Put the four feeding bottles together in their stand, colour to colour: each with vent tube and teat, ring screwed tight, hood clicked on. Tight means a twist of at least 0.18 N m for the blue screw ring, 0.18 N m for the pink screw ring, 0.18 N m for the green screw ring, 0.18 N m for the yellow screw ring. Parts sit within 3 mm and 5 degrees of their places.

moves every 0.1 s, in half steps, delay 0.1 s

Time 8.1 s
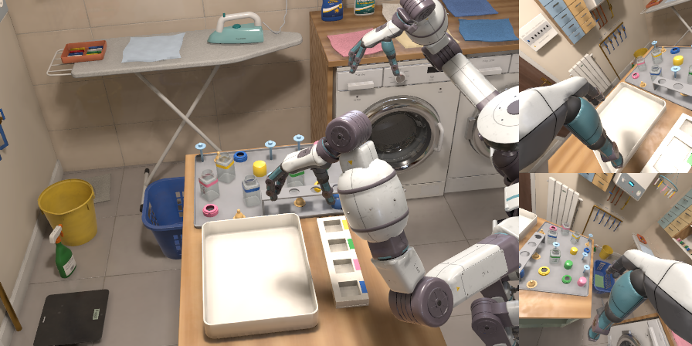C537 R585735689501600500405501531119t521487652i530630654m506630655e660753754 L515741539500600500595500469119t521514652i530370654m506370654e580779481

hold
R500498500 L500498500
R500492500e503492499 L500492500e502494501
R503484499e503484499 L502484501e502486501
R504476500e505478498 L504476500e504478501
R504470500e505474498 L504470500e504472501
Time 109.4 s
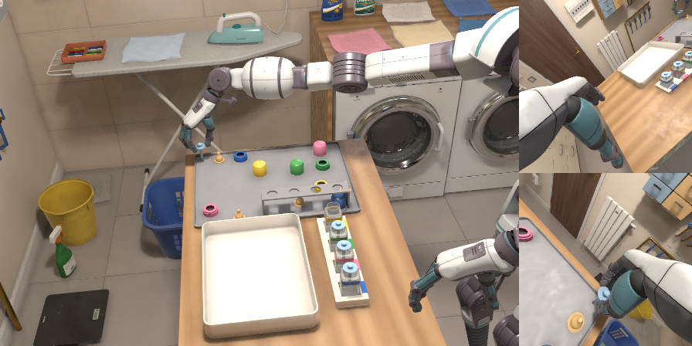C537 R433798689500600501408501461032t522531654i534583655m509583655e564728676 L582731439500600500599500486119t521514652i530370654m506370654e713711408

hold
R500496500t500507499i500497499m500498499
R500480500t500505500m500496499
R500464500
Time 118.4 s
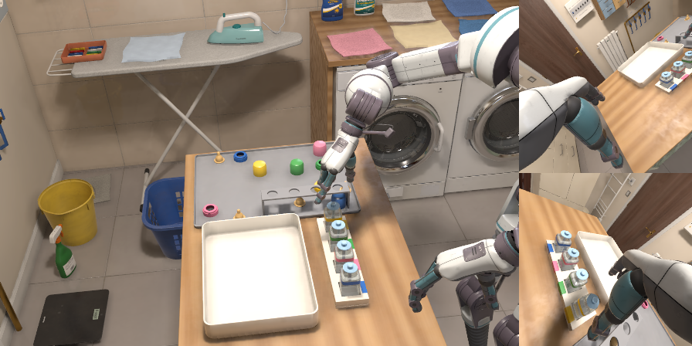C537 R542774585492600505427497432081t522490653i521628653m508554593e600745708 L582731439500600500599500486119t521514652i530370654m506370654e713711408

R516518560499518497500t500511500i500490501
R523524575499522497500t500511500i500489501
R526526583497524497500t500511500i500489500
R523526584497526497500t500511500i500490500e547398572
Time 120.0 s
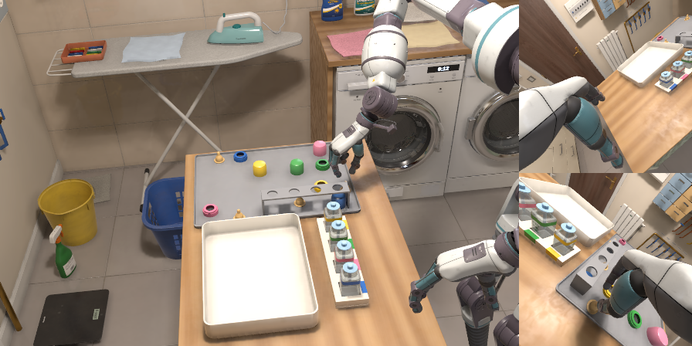C537 R557798635501600501402501478012t521535653i523581655m508554593e612678731 L582731439500600500599500486119t521514652i530370654m506370654e713710408

Rt500501500i500499500m501500500
Rt500504499i500496499m500500499
Rt501507499i501494499m500500497
Rt500499500i500502500m500500501
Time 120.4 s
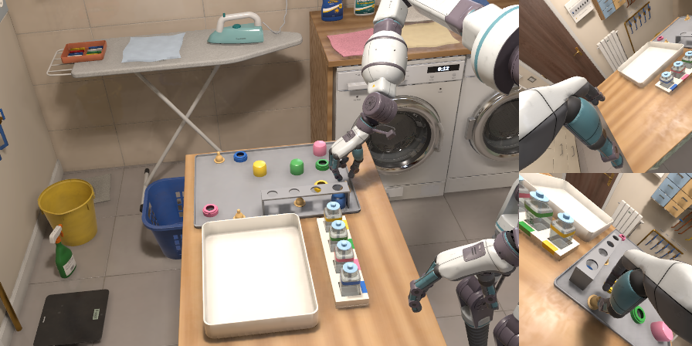C537 R557801635501600501402501479007t522538653i524576654m509554592e612680731 L582731439500600500599500486119t521514652i530370654m506370654e713710408

Rm500500502
Ri499506501
Rt500498501
R500502500
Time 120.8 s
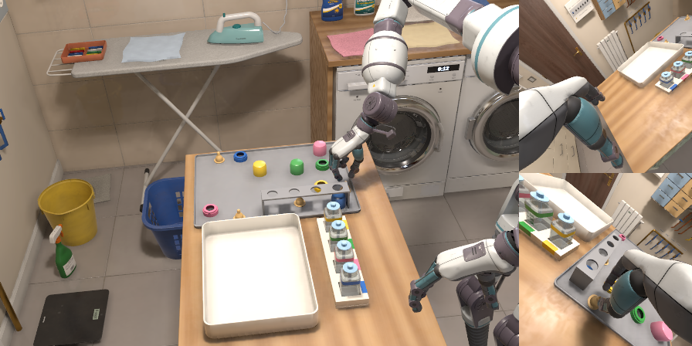C537 R557801635501600501402501479009t521537653i523579655m509555593e612680731 L582731439500600500599500486119t521514652i530370654m506370654e713710408

R500510500
R501524503498498499500
R501530503
R501530503
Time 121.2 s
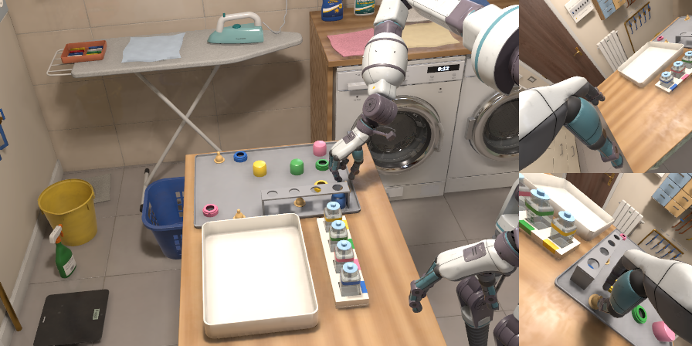C537 R557804636501600500402501478010t521537653i523579655m509555593e613684732 L582731439500600500599500486119t521514652i530370654m506370654e713710408

R500522500
R500512500
R500504500
R500502500
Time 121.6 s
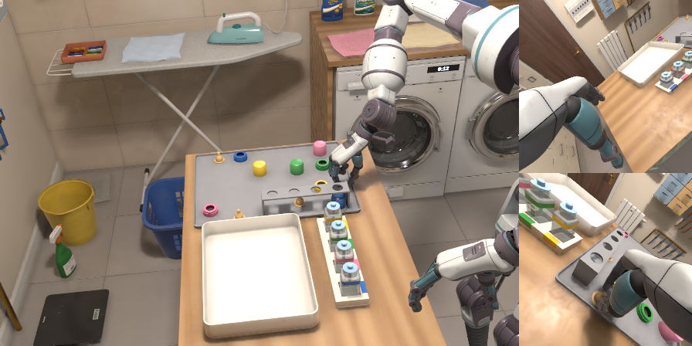C537 R557808636501600500402501478010t521537653i523579655m509555593e614688733 L582731439500600500599500486119t521514652i530370654m506370654e713710408

hold
Rt500503500i500499500
Rt500506500i500496500
hold
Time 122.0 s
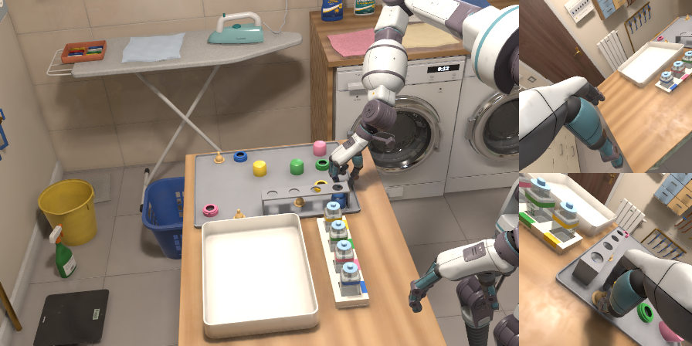C537 R557808636501600500402501478009t522537653i523579655m509555593e614689733 L582731439500600500599500486119t521514652i530370654m506370654e713710408

Rt500505500i501496500
Rt500505500i501496500
Rt500505500i501496500
Rt500505500i500496500
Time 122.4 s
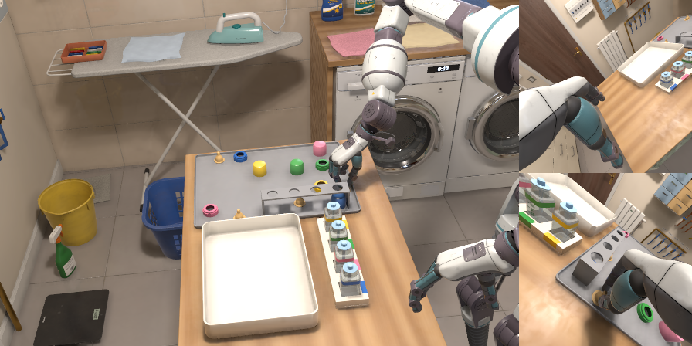C537 R557808636501600500402501478000t522544654i524574655m509555593e614689733 L582731439500600500599500486119t521514652i530370654m506370654e713710408

Rt500502499i500498499m500500499
Rt500504498i500496498m500500496
hold
R500494500t500506498i501495499m500500496
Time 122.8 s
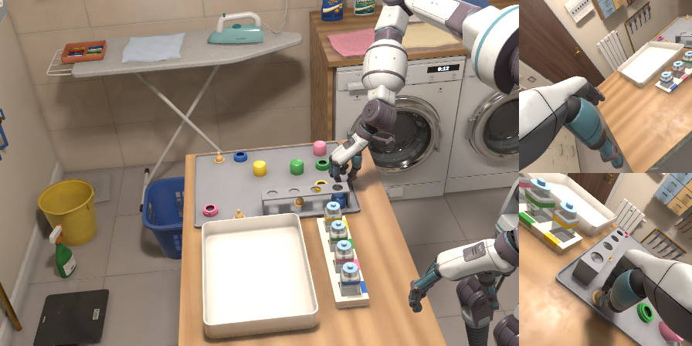C537 R557808636501600500402501478000t522545653i524573654m509555591e614689733 L582731439500600500599500486119t521514652i530370654m506370654e713710408

R500478500t500506499m500500496
R500464500m500500496
R501460498
R503466499i501494499m500500497
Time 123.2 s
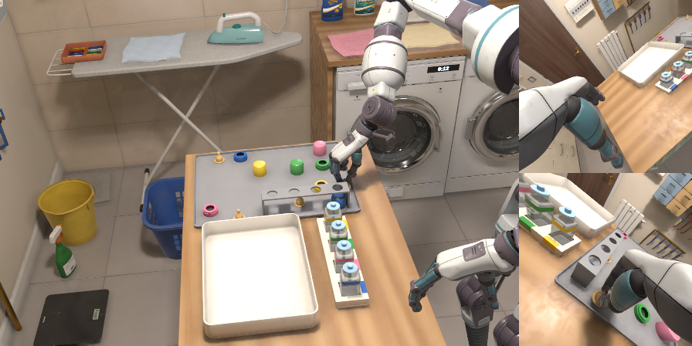C537 R557803636501600500402501478000t521546653i524573655m509555586e613680732 L582730439500600500599500486119t521514652i530370654m506370654e713710408

R500480500
hold
hold
R500472494500498500500
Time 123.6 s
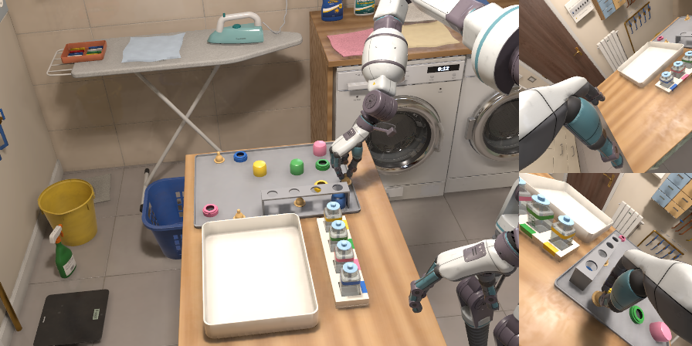C537 R557799635501600500402501478000t521546654i524573655m509555584e612677731 L582731439500600500599500486119t521514652i530370654m506370654e713710408

R498442482500494500500
R497420463500490500500e491436484
R497422447500488500500e490454488
R494444444500486500500
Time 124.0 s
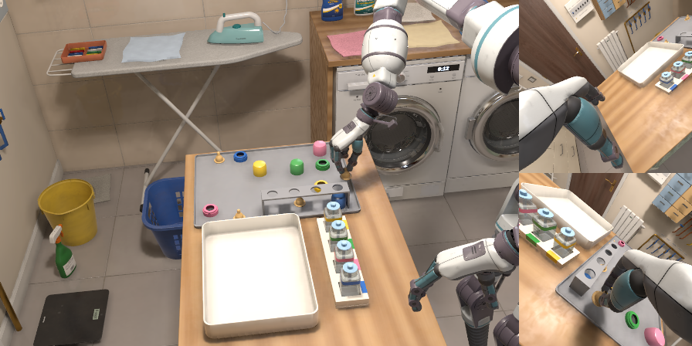C537 R557789632501600500403501474000t521545654i524573655m509555583e611668729 L582730439500600500599500486119t521514652i530370654m506370654e713710408

R494470448500486500500
R493488450498486499500
R493488450497486501500e505586510
R495490462499490502500e499560504
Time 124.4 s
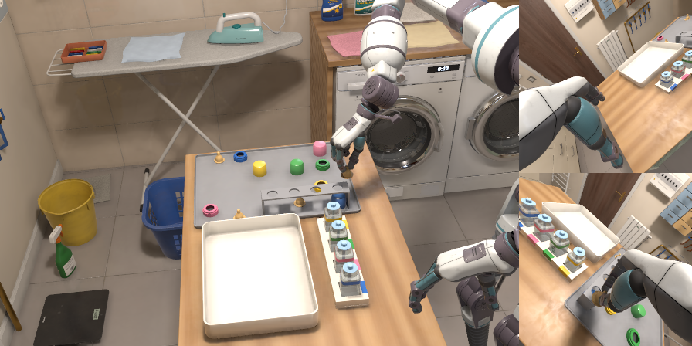C537 R556781619501600500407501463000t521545654i525573655m509555583e609678730 L582731439500600500599500486119t521514652i530370654m506370654e713711408

R496492471499492502500e484516492 Le497502501
R496492473499494502500e473484481
R496494471497494501500
R499502474498494499500
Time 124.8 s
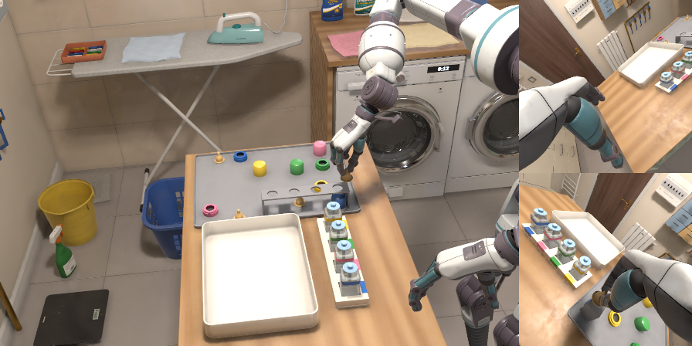C537 R555778613499600500409499458000t521545654i525573655m509555583e604677727 L582730439499600500599501486119t521514652i530370654m506370654e713711408

R497494475500494500500
R497492475500492500500
R497494475499492502500
R497494473497492501500
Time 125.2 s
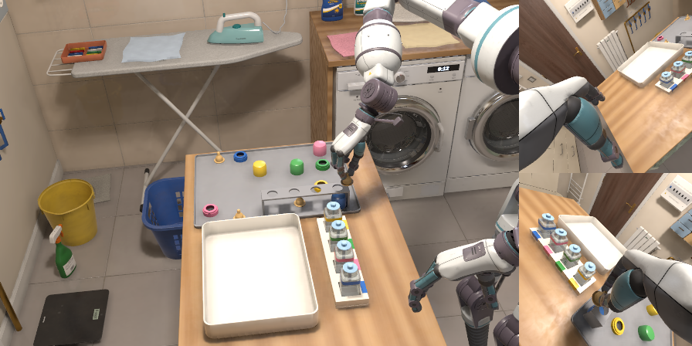C537 R554778607499600500411499454000t521545654i525573655m509555583e597670721 L582731439500600500599500486119t521514652i530370654m506370654e713711408

R495486447497486501500
R490480415499478502500
R490478393499472502500
R488480386497470501500t501505498i500495498
